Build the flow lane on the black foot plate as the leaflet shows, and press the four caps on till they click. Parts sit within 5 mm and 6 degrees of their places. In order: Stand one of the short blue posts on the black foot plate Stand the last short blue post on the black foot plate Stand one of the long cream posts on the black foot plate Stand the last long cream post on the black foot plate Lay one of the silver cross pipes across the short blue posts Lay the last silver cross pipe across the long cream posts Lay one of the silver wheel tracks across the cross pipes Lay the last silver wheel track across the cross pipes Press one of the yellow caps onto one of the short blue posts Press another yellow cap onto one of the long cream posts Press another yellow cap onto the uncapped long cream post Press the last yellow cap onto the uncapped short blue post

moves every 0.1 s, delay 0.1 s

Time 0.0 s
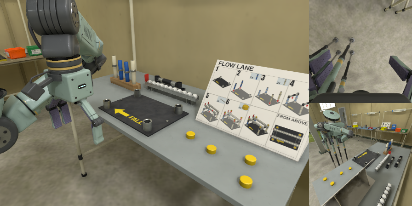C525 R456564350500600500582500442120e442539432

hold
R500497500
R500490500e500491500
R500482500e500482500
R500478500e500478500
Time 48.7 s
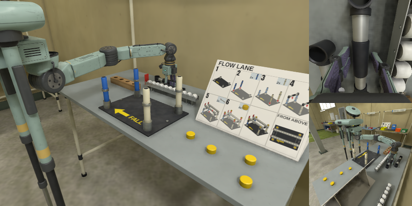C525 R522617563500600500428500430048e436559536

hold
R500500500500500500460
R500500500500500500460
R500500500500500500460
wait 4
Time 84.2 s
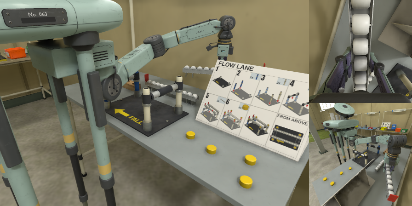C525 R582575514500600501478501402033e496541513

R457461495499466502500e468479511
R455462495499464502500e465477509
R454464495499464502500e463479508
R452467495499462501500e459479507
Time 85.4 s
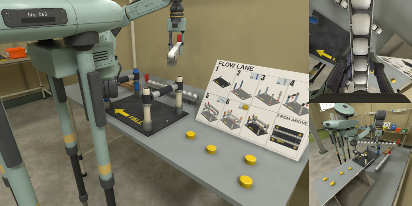C525 R523549506500600496599499488033e442520517

R451511495498461501500e447508493
R450513494498460500500e445512490
R453516495498462500500e446513487
R458521496499467500500e452515486
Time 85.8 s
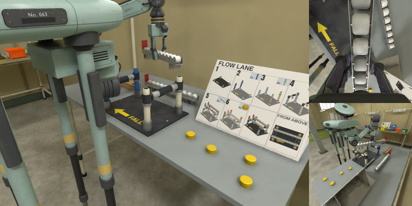C525 R502555503503600495589499546033e419524514

R470523496499477500500
R485521498499488500500
R495514500
R499505500500499500500
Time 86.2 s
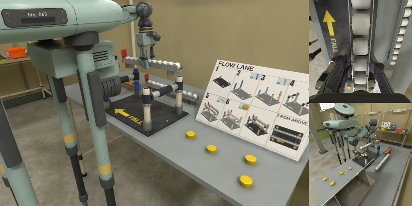C525 R492565502504600495572500569033e403530508

R500500500
hold
hold
R499507500
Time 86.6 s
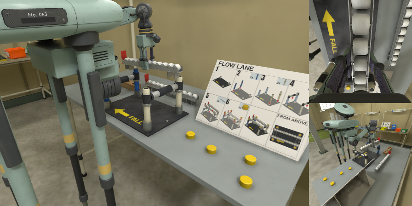C525 R492565502505600496572500570033e402530508

R499514499
R499517499
R500515500
R500512500
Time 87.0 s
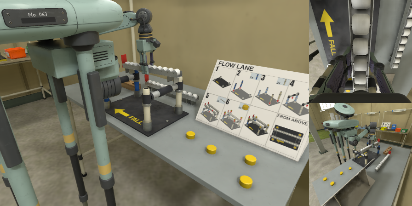C525 R491571502505600496572500570033e401532509

R500510499
R500511500
R500513500
R499513500
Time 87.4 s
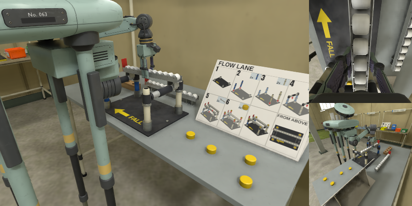C525 R492576502505600495572500570033e401535510

R499511500
R500506500
hold
hold
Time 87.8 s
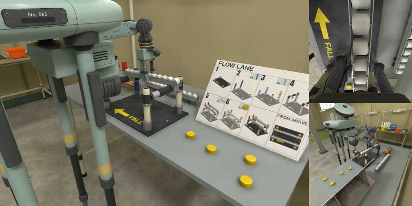C525 R491580502505600495572500570033e400537510

R500501500500500500521
hold
R500501500
hold
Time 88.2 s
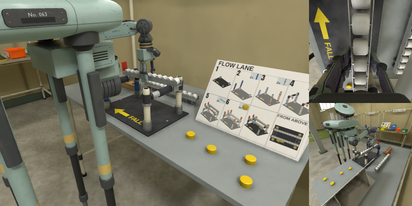C525 R491581502505600495572500570045e400537510

hold
hold
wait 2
R500488500500499500506
R500475501
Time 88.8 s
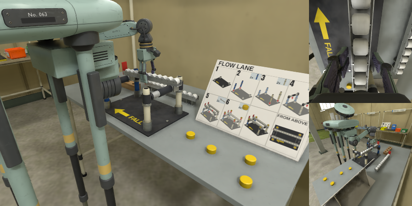C525 R491579502505600495571500570055e400536510

R501464508500500501500e506483496
R502460519e509482497
R504466534
R506478545501500501500
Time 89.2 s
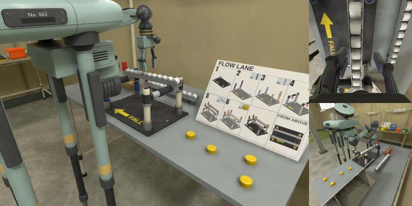C525 R492563510504600495571500570060e404530510

R506491552
R507499555
R506507555502500501500
R506512554e515506510
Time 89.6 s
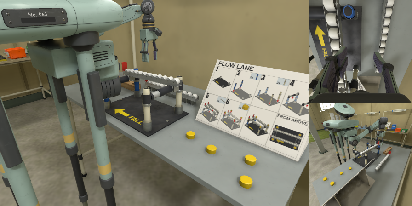C525 R494561533503600496571501570060e411532515

R506515553e515507510
R506517554502500500500e518509512
R506520554502500501500e520512513
R506521552e521511512
